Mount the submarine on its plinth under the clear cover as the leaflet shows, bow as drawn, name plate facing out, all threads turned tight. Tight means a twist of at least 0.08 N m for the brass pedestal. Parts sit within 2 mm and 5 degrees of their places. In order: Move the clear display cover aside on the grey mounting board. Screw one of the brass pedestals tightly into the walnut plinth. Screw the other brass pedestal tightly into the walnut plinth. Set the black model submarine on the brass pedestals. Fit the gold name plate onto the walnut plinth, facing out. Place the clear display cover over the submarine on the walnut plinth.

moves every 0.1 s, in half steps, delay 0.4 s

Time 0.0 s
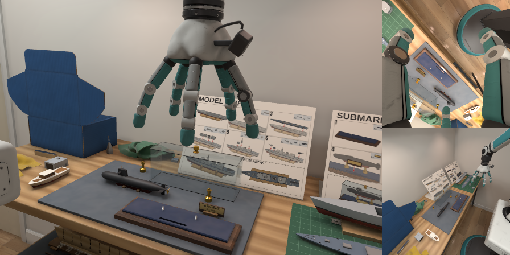C515 R505527359500600500411500545158t500410647i585472647m553573647r447573647l415472647e421417327

hold
R500504520500504500500t500504500i496501500m498497500r502497500l504501500
R502514551500510500500t500507500i493502500m496494500r504494500l507502500
R503524581500516500500t500510500i491503500m494492500r506492500l509503500
R503530600500522500500t500510500i490503500m494491500r506491500l510503500
R503532609500528500500t500509500i490504500m494491500r506491500l510504500
R503532609501532499500t500507500i490504500m494491500r506491500l510504500
R504532608503536500500t500505500i490504500m493491500r507491500l510504500
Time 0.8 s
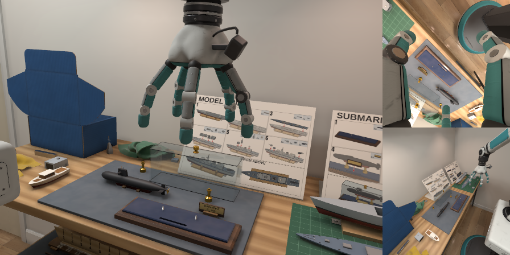C515 R506530368500600500414500551150t500417647i579474647m549567647r451567647l421474647e426418330

R504530608503538500500t500505500i490503500m493491500r507491500l510503500
R504530608501538499500t500506500i489503500m493491500r507491500l510503500
R503530609501540499500t500507500i489503500m493491500r507491500l511503500
R501532608503540500500t500508500i489503500m493491500r507491500l511503500
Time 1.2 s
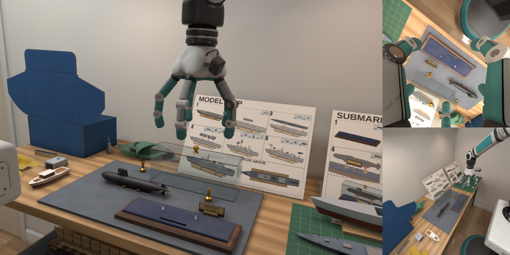C515 R506537392500600499428500570126t500427647i567479647m541556647r459556647l433479647e436422341

R503532606503538500500t500509500i489504500m493491500r507491500l511503500
R504530605501536499500t500509500i489504500m493490500r507490500l511504500
R504530608501534499500t500509500i489504500m493490500r507490500l511504500
R503532606503532500500t500509500i489504500m493490500r507490500l511504500
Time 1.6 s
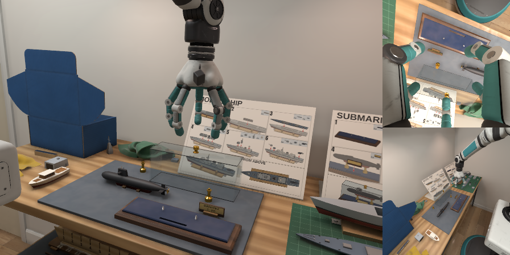C515 R507543413500600499448501586106t500434647i556482647m534547647r466547647l444482647e443427352

R503534603501528501500t500510500i494502500m497495500r503495500l506502500
R503538586503522500500t500510500i494502500m497496500r503496500l506502500
R503546564501516499500t500511500
R501536535t500502499i497501499m498498499r502498499l503501499
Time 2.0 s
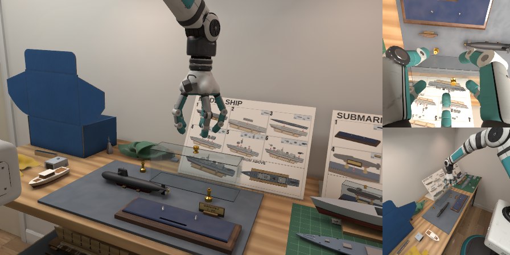C515 R508551439500600499475501597078t500446647i542487647m525535647r475535647l458486647e451440370

R500516511t500510497i485505495m491487495r509487495l515505495
R500500500503500500500t500503500i499500500m500499500r500499500l501500500
Rt500504501
Rt500497501i504498502m502503502r498503502l496499502
